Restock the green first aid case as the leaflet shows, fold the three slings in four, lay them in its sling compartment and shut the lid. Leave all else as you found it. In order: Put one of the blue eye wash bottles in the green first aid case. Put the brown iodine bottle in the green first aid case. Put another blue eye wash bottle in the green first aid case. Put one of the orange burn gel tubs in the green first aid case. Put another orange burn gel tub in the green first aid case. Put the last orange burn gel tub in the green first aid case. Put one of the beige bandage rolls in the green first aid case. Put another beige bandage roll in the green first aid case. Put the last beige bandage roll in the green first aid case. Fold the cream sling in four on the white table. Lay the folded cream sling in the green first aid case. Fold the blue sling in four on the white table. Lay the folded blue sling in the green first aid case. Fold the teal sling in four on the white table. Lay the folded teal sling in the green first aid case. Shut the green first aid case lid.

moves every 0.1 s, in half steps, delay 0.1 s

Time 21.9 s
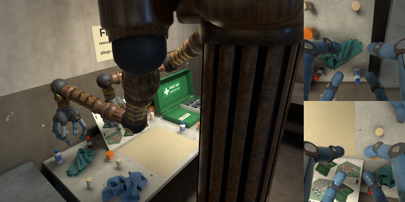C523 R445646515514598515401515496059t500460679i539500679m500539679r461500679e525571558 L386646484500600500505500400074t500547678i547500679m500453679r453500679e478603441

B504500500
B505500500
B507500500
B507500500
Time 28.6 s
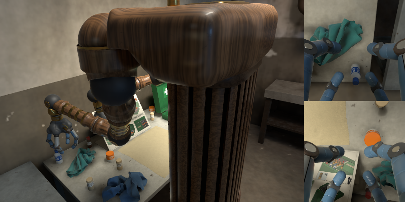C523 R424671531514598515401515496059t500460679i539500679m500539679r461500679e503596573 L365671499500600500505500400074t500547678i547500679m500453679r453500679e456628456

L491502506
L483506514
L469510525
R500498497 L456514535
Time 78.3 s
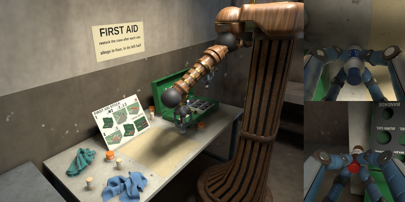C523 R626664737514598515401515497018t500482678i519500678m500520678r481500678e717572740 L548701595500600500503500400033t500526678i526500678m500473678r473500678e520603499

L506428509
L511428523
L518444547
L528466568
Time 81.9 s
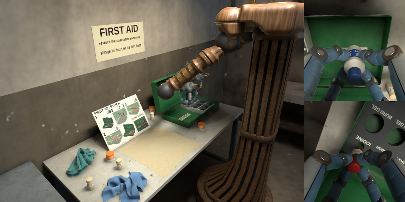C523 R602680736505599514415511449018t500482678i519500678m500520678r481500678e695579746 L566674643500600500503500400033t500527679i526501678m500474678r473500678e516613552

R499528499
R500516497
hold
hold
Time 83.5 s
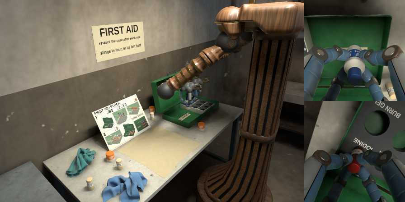C523 R600694737505599514415511448018t500482678i519500678m500520678r481500678e692584744 L566674643500600500503500400033t500527679i526501678m500474678r473501678e516613552

R500508497
R501508496
R501508496
R500508497
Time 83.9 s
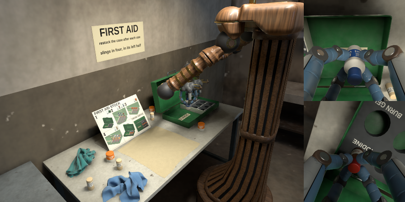C523 R600696736505599514415511448018t500482678i519500678m500520678r481500678e692586743 L566674643500600500503500400033t500527679i526501678m500474678r473501678e516613552

R500506497
R500498497t501511494i483500490m501483490
hold
hold
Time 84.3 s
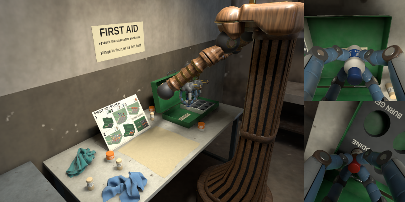C523 R600697736504599514415511448018t500482678i519500678m500519678r481500678e691586743 L566674643500600500503500400033t500527679i526501678m500474678r473501678e516613552

R501498499
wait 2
Rt501509495i485500492m501485492r512500494
Rt500504498i494500497m500494497r505500498
Rt500499500i501500500m500501500r499500500
Rt500499500i501500500m500501500
Rt500498500i501500500m500501500r498500500
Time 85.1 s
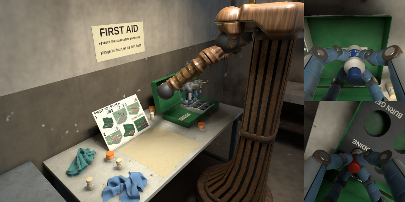C523 R600697736504599514415511448019t500481678i519500678m500520678r480500678e692586743 L566674643500600500503500400033t500527679i526501678m500474678r473501678e516613552

Rt500498500i502500500m500502500r498500500
Rt500495500i505500500m500505500r496500500
Rt500492500i509500500m500509500r492500500
Rt500493500m500507500r493500500
hold
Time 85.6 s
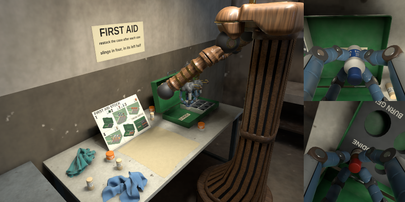C523 R600697736505599514415511448034t500473679i526500678m500527678r474500678e692586743 L566674643500600500503500400033t500527679i526501678m500474678r473501678e516613552

hold
Rt500499500
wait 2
R500490497t500495500i505500500m500505500r495500500
R501478499
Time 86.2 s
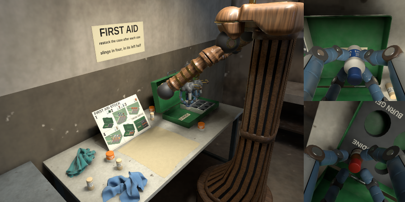C523 R600697736505599514415511448040t500470679i530500679m500530678r470500678e692586743 L566674643500600500503500400033t500527679i526501678m500474678r473501678e516613552

R503460497
R509446494
R527440493
R548442489
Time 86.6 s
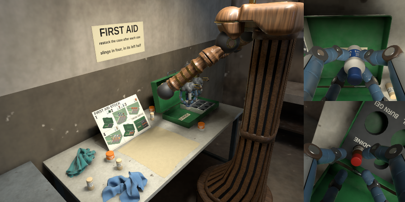C523 R601689736504599514415511448049t500466679i534500679m500534678r466500678e694582744 L566674643500600500503500400033t500527679i526501678m500474678r473501678e516613552

R562454486 Li479504489m501519491r518502491
R572464485
R575470485
R574472486497504500500e565466483
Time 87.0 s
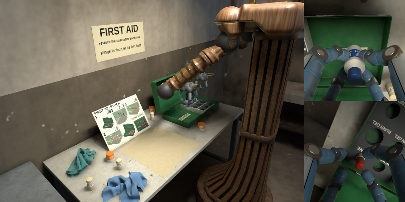C523 R614679734504599514415511448049t500466679i535500679m500535678r466500678e708575743 L566674643500600500503500400033t500527679i526501678m500474678r473501678e516613552

R569476491496512501500
R565482495494520503500
R558488499494524503500
R551492500493526501500
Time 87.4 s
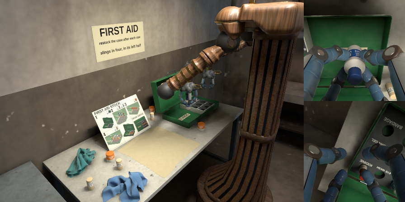C523 R628674733503599512412509453050t500466679i535500679m500535678r466500678e725569738 L566674643500600500503500400033t500527679i526501678m500474678r473501678e516613552

R549494502493528501500
R548494503493528504500
R548494500493526504500
R547494499494526503500
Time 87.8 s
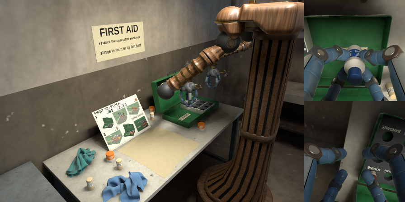C523 R641673734503600506403504474050t500465679i535500679m500535678r466500678e738569730 L566674643500600500503500400033t500527679i526501678m500474678r473501678e516613552

R542496500496524504500
R537496500496520504500e528478480
R527496499496514501500e511464500
R514496500497508500500e501470507
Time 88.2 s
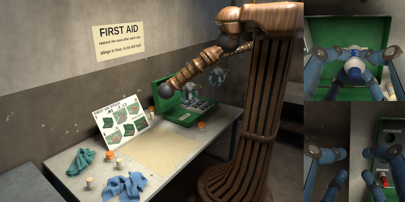C523 R650672734500600501400500492050t500465679i535500679m500535678r466500678e748566722 L566674643500600500503500400033t500527679i526501678m500474678r473501678e516613552

R506498500e500484506
hold
R501498496500500500500
hold
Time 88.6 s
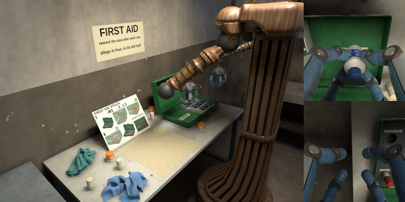C523 R652672735500600500400500496050t500465679i535500679m500535678r466500678e748562723 L566674643500600500503500400033t500527679i526501678m500474678r473501678e516613552

L501498499
L504498504
L507496513
L515496530
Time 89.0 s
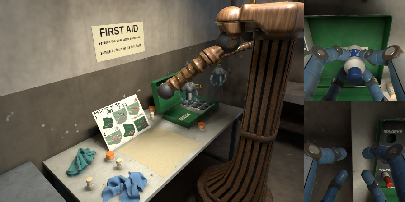C523 R652672734500600500400500496050t500465679i535500679m500535678r466500678e748562723 L566674643500600500503500400033t500527679i526501678m500474678r473501678e516613552

L524494544
L528492554m501518491r517503492
L532492561
L532492564e518494575
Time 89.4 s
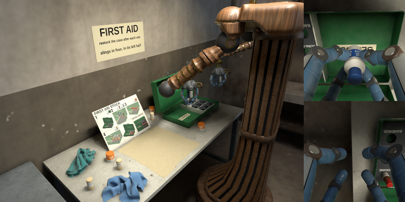C523 R652672734500600500400500496050t500465679i535500679m500535678r466500678e748562723 L570673653500600499503499400033t500527679i526501678m500474678r473501678e519614564

L532492564e518490575
L532492564e522490571
L532492564e525488571
L531492565e526486569
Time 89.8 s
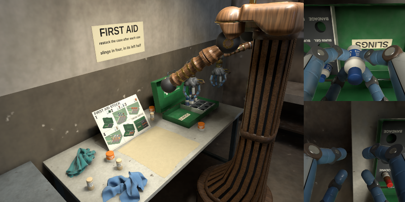C523 R652672734500600500400500496050t500465679i535500679m500535678r466500678e748562723 L577672668500600499503499400033t500527679i526501678m500474678r473501678e523613581

R500498497 L531492565e528486568
L532490564e529484567
L532490564e531482565
L531492565e532478564
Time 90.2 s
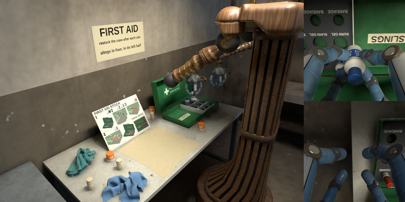C523 R652672734500600500400500496050t500465679i535500679m500535678r466500678e748562723 L584670684500600499503499400033t500527679i526501678m500474678r473501678e529609596

L529496567e536478562
L526504567e538480558
L521510567e539480557
L517512568e542480554
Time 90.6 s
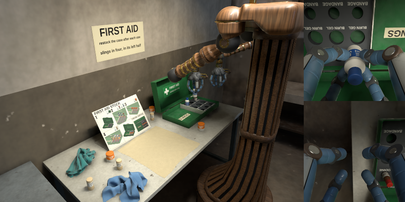C523 R652672734500600500400500496050t500465679i535500679m500535678r466500678e748562723 L591670699500600499503499400033t500527679i526501678m500474678r473501678e537605610

L515518567e545482551
L501528558e541486541
L483538551e532490530
L471548539e527496521
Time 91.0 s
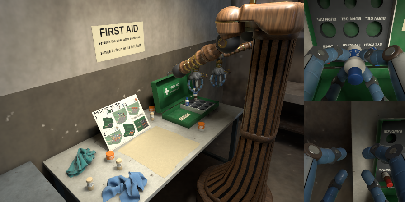C523 R652672735500600500400500496050t500465679i535500679m500535678r466500678e748562723 L594674713500600499503499400033t500527679i526501678m500474678r473501678e546601622

L469556528
L479556515
L489552506
L496538499
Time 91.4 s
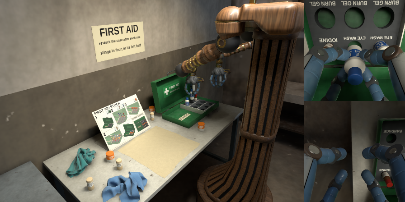C523 R652672734500600500400500496050t500465679i535500679m500535678r466500678e748562723 L588687722501600499504499400033t500527679i526501678m500474678r473501678e552601625

L499522496
L497508494
hold
L499498499
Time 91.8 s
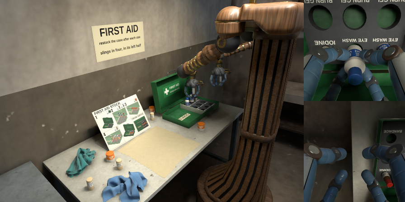C523 R652672734500600500400500496050t500465679i535500679m500535678r466500678e748562723 L587693722500600500503500400033t500527679i526501678m500474678r473501678e554603625

hold
hold
hold
L499502496
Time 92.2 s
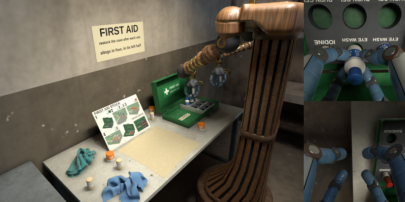C523 R652672735500600500400500496050t500465679i535500679m500535678r466500678e748562723 L587694722500600500503500400033t500527679i526501678m500474678r473501678e554603625

L499506496
L500508494
L501506496
L500506497
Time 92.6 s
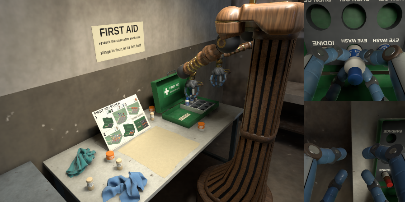C523 R652672734500600500400500496050t500465679i535500679m500535678r466500678e748562723 L587696722500600500503500400033t500527679i526501678m500474678r473501678e554604624

L500506497
L500508497
L500508497
L500506497
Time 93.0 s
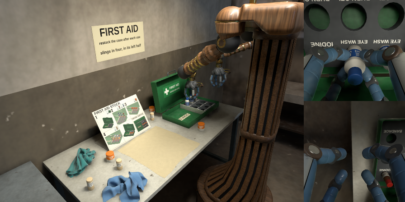C523 R652672734500600500400500496050t500465679i535500679m500535678r466500678e748562723 L587697722500600500503500400033t500527679i526501678m500474678r473501678e555605624

L501506496i479504489m501517492r518502491
L501508496
L500508497
L500506497
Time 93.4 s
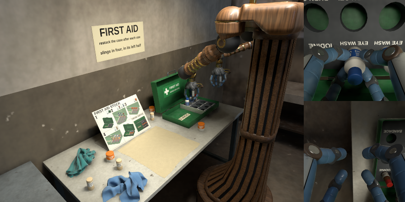C523 R652672734500600500400500496050t500465679i535500679m500535678r466500678e748562723 L587700722500600500503500400033t500527679i526501678m500474678r473501678e556605624

L501506496
L501508496
L500508497
L500496497
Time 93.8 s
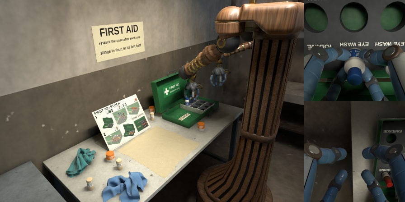C523 R652672734500600500400500496050t500465679i535500679m500535678r466500678e748562723 L587701722500600500503500400033t500527679i526501678m500474678r473501678e557606625

hold
L500498497
hold
hold
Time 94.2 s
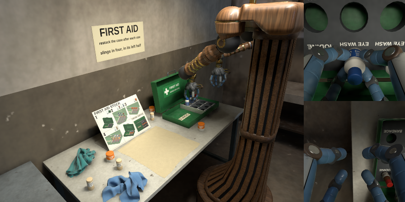C523 R652672735500600500400500496050t500465679i535500679m500535678r466500678e748562723 L587701722500600500503500400033t500527679i526501678m500474678r473501678e557606625

hold
Lt500488494i483504491m501514493r515502493
L500498497t500495498i493501497m500505498r506501498
Lt500501500i501500500m500499500r499500500
Lt500501500i501500500m500499500r499500500
Lt500502500i502500500m500498500r498500500
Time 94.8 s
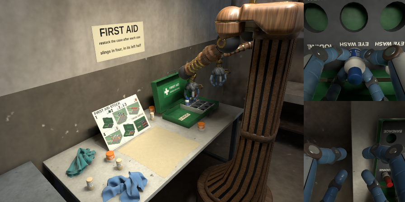C523 R652672734500600500400500496050t500465679i535500679m500535678r466500678e748562723 L587701722500600500503500400036t500529679i528501679m500472679r472501679e557606625

Lt500502500m500498500r498500500
Lt500505500i505500500m500495500r495500500
Lt500507500i507500500m500492500r493499500
Li507499500
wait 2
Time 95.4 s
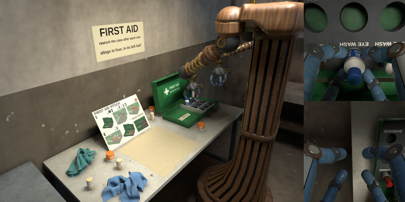C523 R652672734500600500400500496050t500465679i535500679m500535678r466500678e748562723 L587701722500600500503500400051t500536679i535501679m500465679r465500679e557606624

hold
hold
hold
L500490497
L500480497
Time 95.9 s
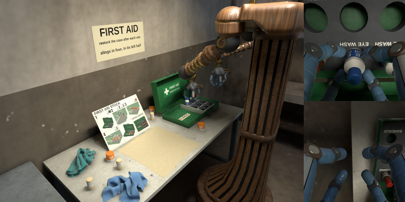C523 R652672734500600500400500496050t500465679i535500679m500535678r466500678e748562723 L587701722500600500503500400054t500537679i537500679m500463679r464500679e557606624

L500464497
L501452496
L500444497
L500446497
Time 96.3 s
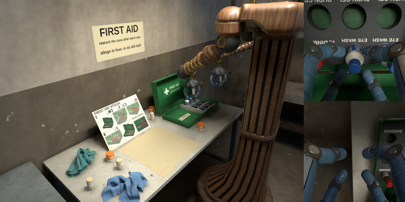C523 R652672734500600500400500496050t500465679i535500679m500535678r466500678e748562723 L587693722500600500503500400054t500537679i537500679m500463679r464500679e554605624

L500460497
L500476497
L500488497
hold
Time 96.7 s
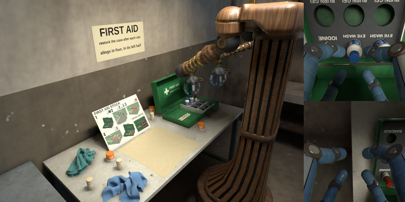C523 R652672734500600500400500496050t500465679i535500679m500535678r466500678e748562723 L587685722500600500503500400054t500537679i537500679m500463679r464500679e552603624

hold
hold
L501496487t500505500i505500500m500495500r494500500e494494500
L502490476t500506500i506500500m500494500
L499484459
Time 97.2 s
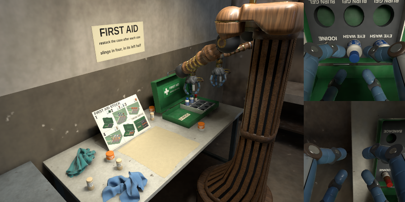C523 R652672735500600500400500496050t500465679i535500679m500535678r466500678e748562723 L587685721500600500503500400056t500538679i537500679m500463679r463500679e551602624

L500478441
L500474426
L499470419
L491474416e459516447
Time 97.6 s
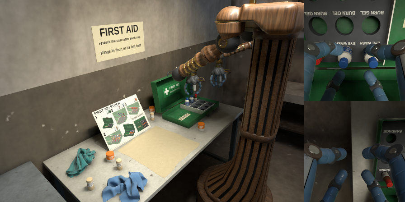C523 R652672734500600500400500496050t500465679i535500679m500535678r466500678e748562723 L587682712500600501503501400065t500543679i542500679m500458679r458500679e543606614

L478476418497504500500
L462480425497506500500
L450486429497506500500
L444488432497508500500e458502440
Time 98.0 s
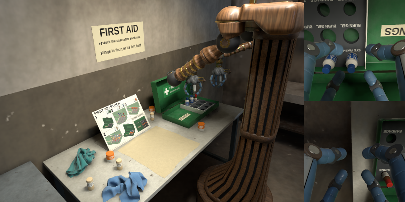C523 R652672734500600500400500496050t500465679i535500679m500535678r466500678e748562723 L583675692500600501501501400066t500543679i543500679m500457679r458500679e533611599

L442488430497508500500e457496439
L441488432497508500500e461498438
L442488433497508500500e464498438
L442488433497508500500e465494436
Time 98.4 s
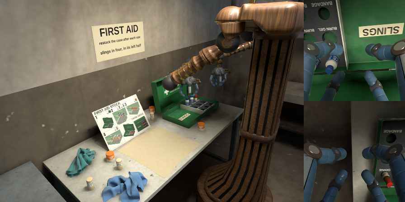C523 R652672734500600500400500496050t500465679i535500679m500535678r466500678e748562723 L571673677500600501495501400066t500543679i543500679m500457679r458500679e524612583

L441488432497506500500e468492433
L441488432499506501500e469490432
L442488433499508501500e469488432
L442488433497508500500e472486432
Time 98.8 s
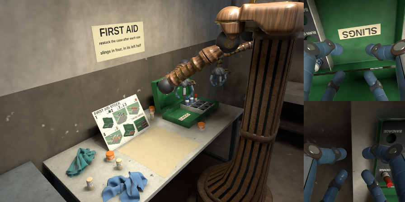C523 R652672734500600500400500496050t500465679i535500679m500535678r466500678e748562723 L560671664500600501491501400066t500543679i543500679m500457679r458500679e517611566

L441488432497508500500e476482431
L441488432497508500500e479482428
L442490433497508500500e481480429
L438488437499508501500e481476432
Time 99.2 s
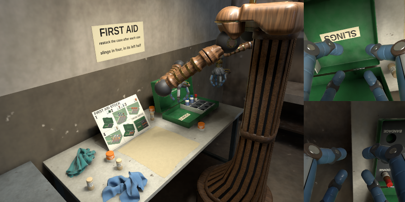C523 R652672734500600500400500496050t500465679i535500679m500535678r466500678e748562723 L546668648500600501483501401066t500543679i543500679m500457679r458500679e512608549

L432488443499508501500e482472436
L430488451499508499500e483470443
L425488458499510499500
L421488460500510500500
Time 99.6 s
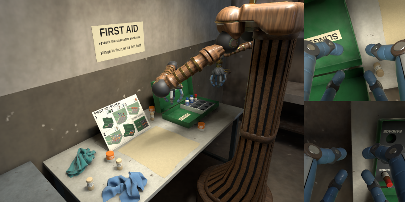C523 R652672734500600500400500496050t500465679i535500679m500535678r466500678e748562723 L533666637500600501478501402066t500543679i543500679m500457679r458500679e508602533

L421488463500510500500
L421490463499510501500
L422490461499510501500
L431490464500508500500
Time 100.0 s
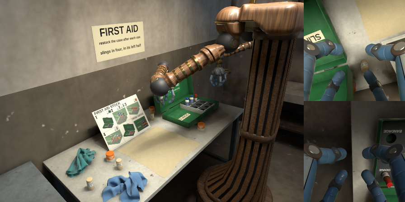C523 R652672734500600500400500496050t500465679i535500679m500535678r466500678e748562723 L514663627500600500469500405066t500543679i543500679m500457679r458500679e506595523

L442490470500506500500
L459492479500504500500
L475496486501502501500e494484491
L490498493500502503500e494488500
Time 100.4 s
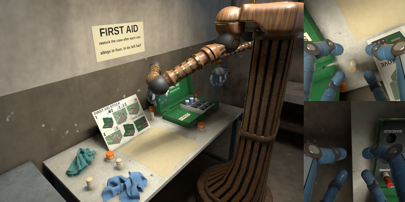C523 R652672734500600500400500496050t500465679i535500679m500535678r466500678e748562723 L501662621501600500464500407066t500543679i543500679m500457679r458500679e505591516

L499498496
L500498497500500500500
hold
R499498496t500497500i503500500m500503500r496500500
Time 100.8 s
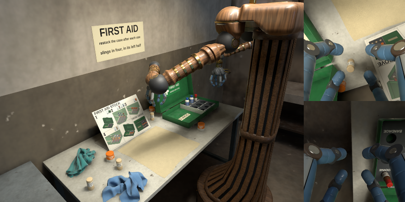C523 R652672734500600500400500496050t500465679i535500679m500535678r466500678e748562723 L499661620500600500463500407066t500543679i543500679m500457679r458500679e505590516

R497498489t500491500i509500500m500509500r491500500 L501500499
R492498477t500490500i510500500m500510500r490500500
R482500462
R472500443
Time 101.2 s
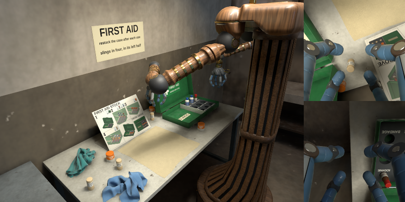C523 R651672732500600500400500496064t500458679i541500679m500541678r459500678e748563723 L499661620500600500463500407066t500543679i543500679m500457679r458500679e505590516

R465500430
R461500423
R460500419
R460502419
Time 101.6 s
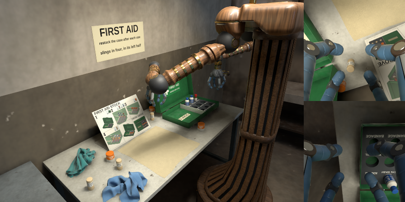C523 R645672720500600500400500496070t500455679i545500679m500545678r455500679e743570725 L499661620500600500463500407066t500543679i543500679m500457679r458500679e505590516

R460502419
R460502419
R460502419
R460500419
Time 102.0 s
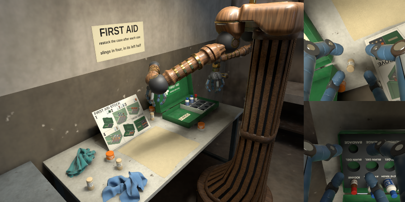C523 R636673702500600500400500496070t500455679i545500679m500545678r455500679e733581728 L499662620500600500463500407066t500543679i543500679m500457679r458500679e505590516

R461500421
R461502421
R460502419
R460502419
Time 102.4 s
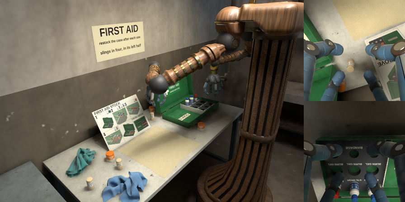C523 R627673685500600500400500496070t500455679i545500679m500545678r455500679e718594730 L499662620500600500463500407066t500543679i543500679m500457679r458500679e505590516

R461502421
R461502421
R462502419
R461506421e417568464
